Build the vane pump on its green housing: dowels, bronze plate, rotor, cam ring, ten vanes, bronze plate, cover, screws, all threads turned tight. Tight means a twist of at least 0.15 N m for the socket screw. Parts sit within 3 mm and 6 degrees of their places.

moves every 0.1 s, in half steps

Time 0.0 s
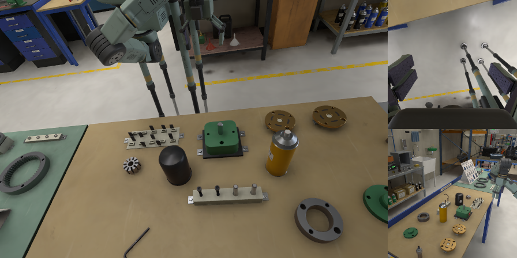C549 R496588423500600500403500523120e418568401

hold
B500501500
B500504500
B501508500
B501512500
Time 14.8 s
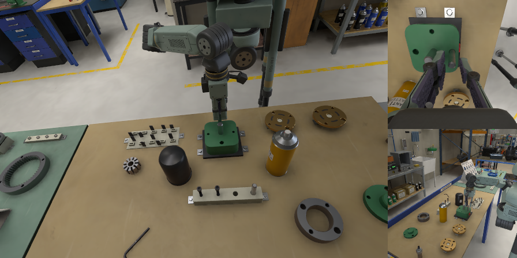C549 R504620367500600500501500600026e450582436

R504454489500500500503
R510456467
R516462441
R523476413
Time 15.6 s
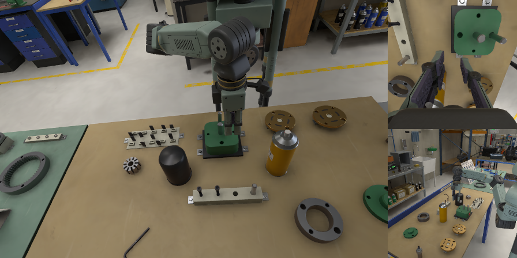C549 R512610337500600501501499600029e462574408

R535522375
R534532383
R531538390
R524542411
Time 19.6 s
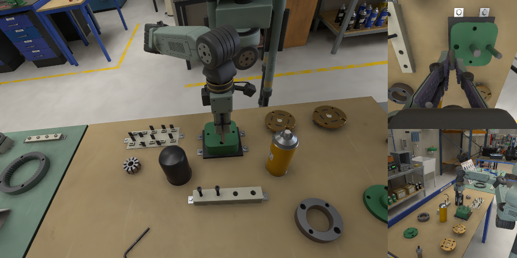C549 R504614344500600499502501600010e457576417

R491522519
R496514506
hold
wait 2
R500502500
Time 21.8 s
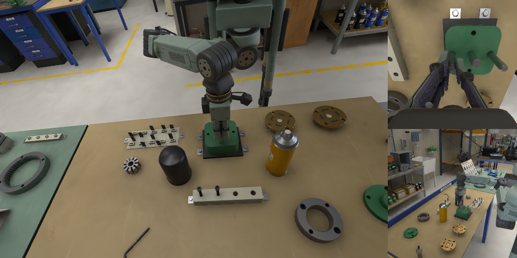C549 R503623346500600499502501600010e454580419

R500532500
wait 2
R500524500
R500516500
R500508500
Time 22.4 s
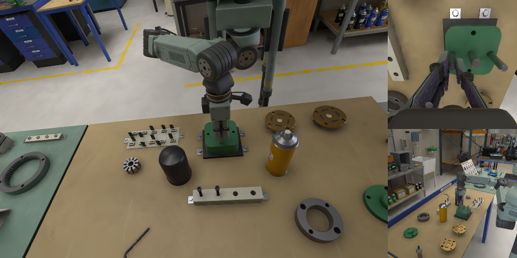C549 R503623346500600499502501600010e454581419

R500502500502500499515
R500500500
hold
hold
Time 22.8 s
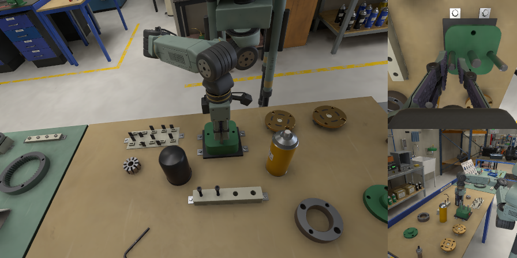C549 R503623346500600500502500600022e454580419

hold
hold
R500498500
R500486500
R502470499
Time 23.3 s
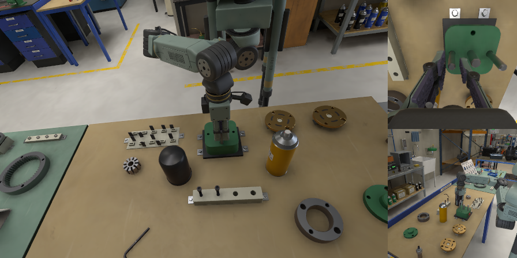C549 R503622346500600500502500600026e454580419

R505458502500502500500
R514454507500504500540
R532464514500512500540
R554478524500522500540
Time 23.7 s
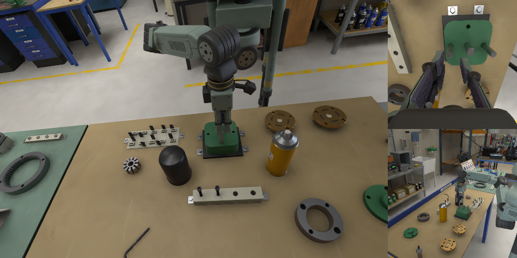C549 R507614347500600500506500600031e457575419

R574500535500532500540e513480490
R593514542500540500540e511496475
R606528547502546499540e510510458
R614538550502550499540e516510447
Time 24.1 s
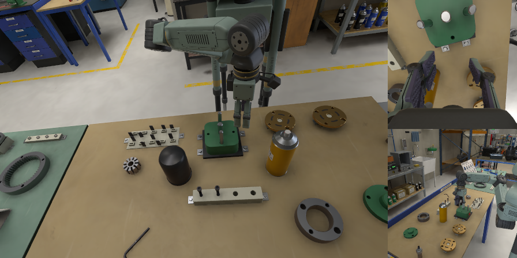C549 R524616355500600500532500595064e459573415

R617548553499552498540e520516437
R610554552499550498540e526520430
R599558546501546497538e530528424
R585558539501542497500e531532425
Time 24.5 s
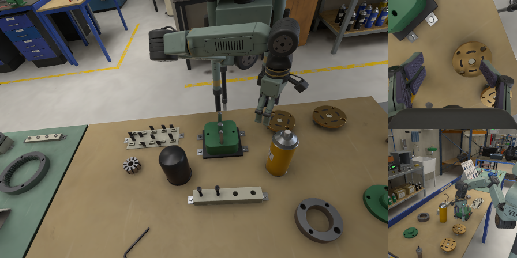C549 R547626366499600500563501578100e465576400

R565556528499536498500e528534435
R546552521501528497500
R527542512502516499500
R514532507
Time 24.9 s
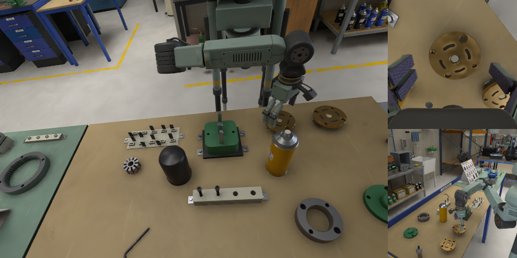C549 R557637370500600500577500564120e470580391

R506518504499502498500
R500506500
hold
hold
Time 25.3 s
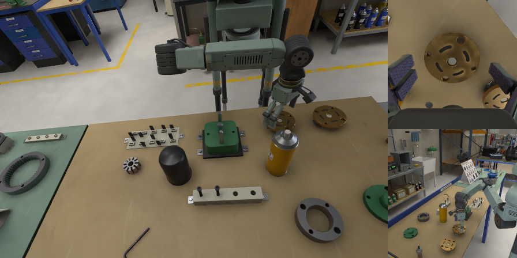C549 R558639371500600500578500563120e470581390

R502512499
R502522499
R502528499
R500522500500500500470
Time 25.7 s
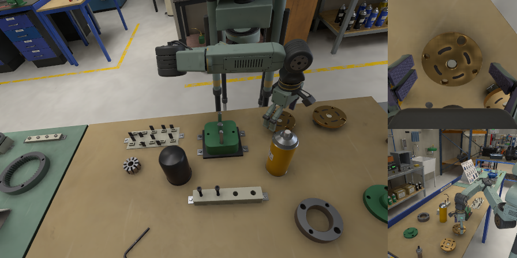C549 R559643371501600500578500563120e470582389

R500514500
hold
hold
hold
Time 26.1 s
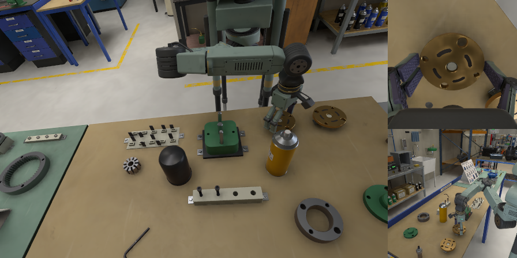C549 R558644371500600500578500563103e470583389

hold
hold
hold
R500498500
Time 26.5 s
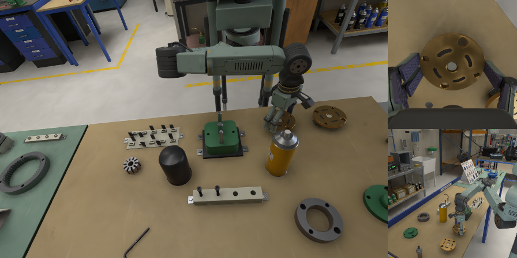C549 R559644371500600500578500563103e470583389

R500486500
R497468499
R489444496500504500500
R475424493501506502500
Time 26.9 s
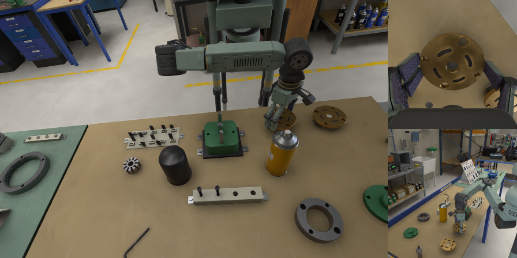C549 R558639370500600500578500562103e469581391

R451418489500512500500
R426422480500516500500
R404428475500520500500
R391436471501520502500
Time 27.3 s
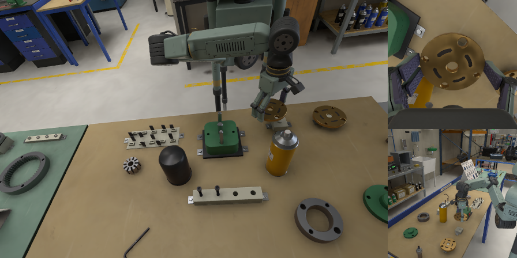C549 R544623367501600500584499553103e462578403

R384448470501520502500
R379456468500520500500e462522563
R382468469500520500500e467520560
R389480470499520503500e481490567
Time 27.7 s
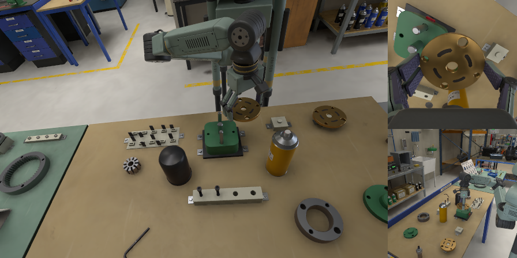C549 R520615360501600500591499541103e454582416

R406498476499516503500e487488560
R427510482499512503500e487502541
R455520487e490514517
R480520494500504500500e492512508
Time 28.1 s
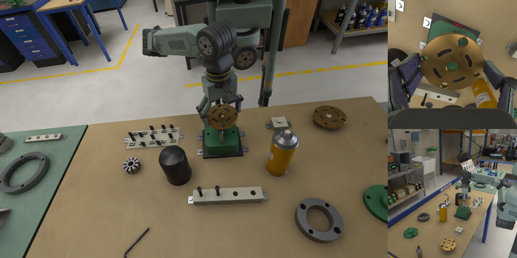C549 R504617357500600500594500533103e452582425

R495512498e497506503
hold
hold
hold
R500498500
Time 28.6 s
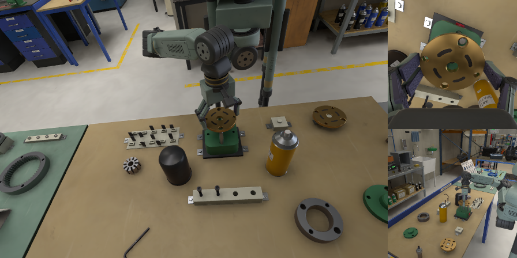C549 R503619356500600500595500532103e451583426

R500502500
R500506500
R500506500
R500506500
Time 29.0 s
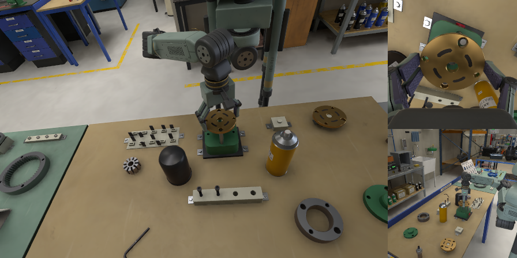C549 R503621356500600500595500532103e451584425

R500508500
R500508500
R500508500
R500508500
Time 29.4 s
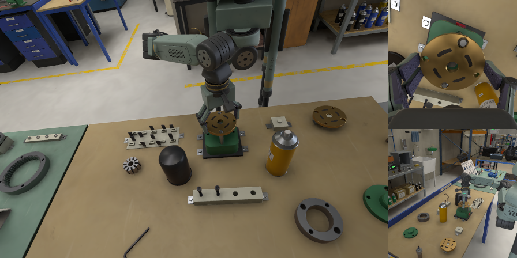C549 R503623356500600500595500532103e451585425

R498508501
R498508501
R500508500
R500508500
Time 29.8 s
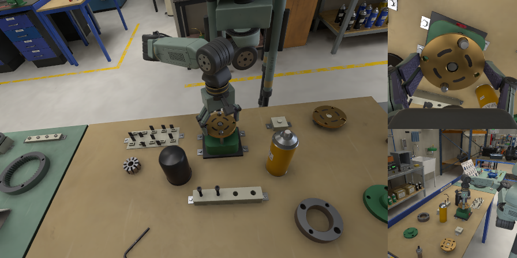C549 R503626356500600500595500532103e450587426

R501506502
R501506502
R500508500
R500508500
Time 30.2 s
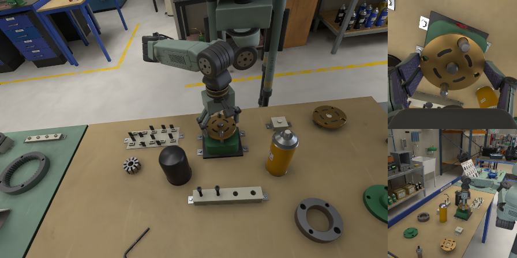C549 R503628356500600500595500532103e450588426

R500508500
R500506500
R500506500
R501508502
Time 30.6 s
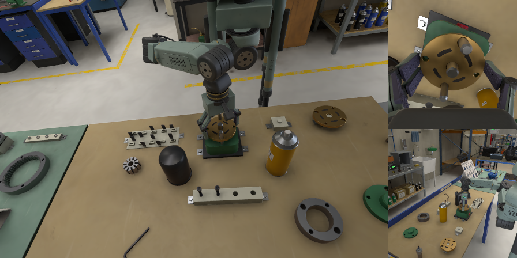C549 R503630356500600500595500532103e449589426

R501508502
R500508500
R500506500
R500508500
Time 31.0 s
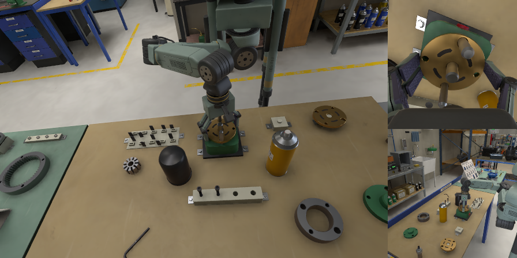C549 R503633356500600500595500532103e449590426

R500508500
R500508500
R500506500
R501504502
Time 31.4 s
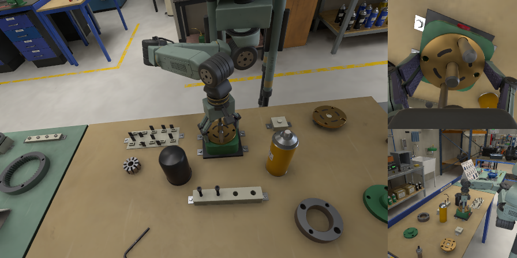C549 R503635356500600500595500532103e449591426

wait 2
R500500500
R500502500501500502517
R500500500
hold
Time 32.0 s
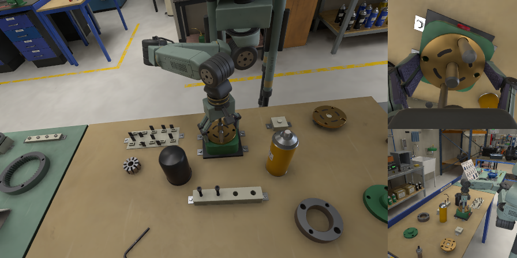C549 R503635356500600500595500532107e449591426

hold
hold
hold
R500498500
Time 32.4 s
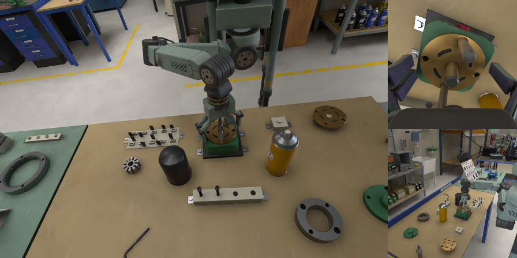C549 R503635356500600500595500532120e449591426

R500486500
R500468500
R500442500
R500422500
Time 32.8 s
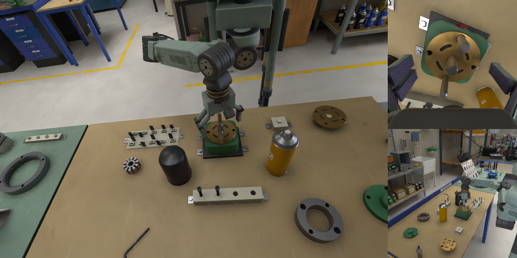C549 R503627356500600500595500532120e450588426

R496408500
R488404497500500500460
R464410492
R434420485
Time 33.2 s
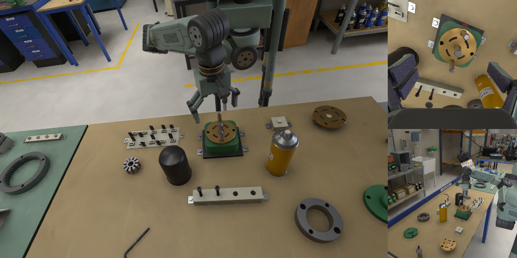C549 R499608355500600500595500532112e453579426

R403438479e507472521
R383454473e508474523
R374474472500500500500e502490514
R367490471
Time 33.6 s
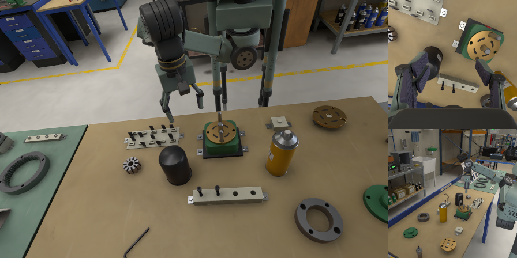C549 R475599350501600500595499532080e454575429

R364506470
R364518470
R369534470e500504491
R372546471e501504488
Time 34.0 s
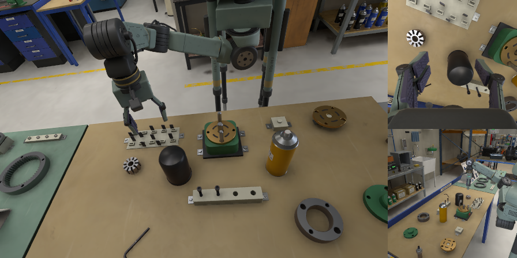C549 R448603344501600500595499532080e453578427

R379560472
R390576474
R403596479
R425604483
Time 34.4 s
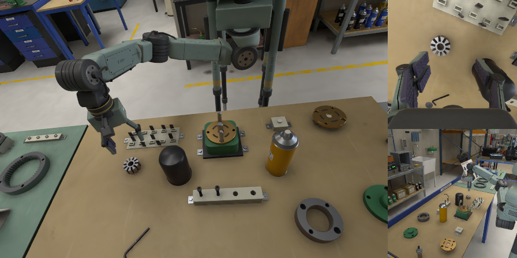C549 R427619339501600500595499532080e452584422

R451598489
R471586493
R488562497
R495542498
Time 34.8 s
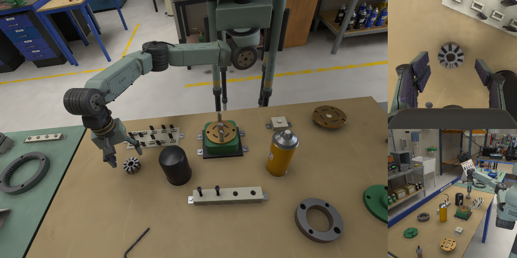C549 R422635338500600500595500532080e449593421

R499520498
hold
hold
hold
R499508498500496500500
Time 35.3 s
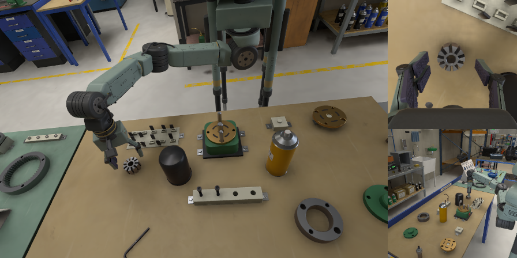C549 R422636338500600500595500532080e449594422

R498518496500494500500
R498532495500494500500
R500538496500496500500
R501534497
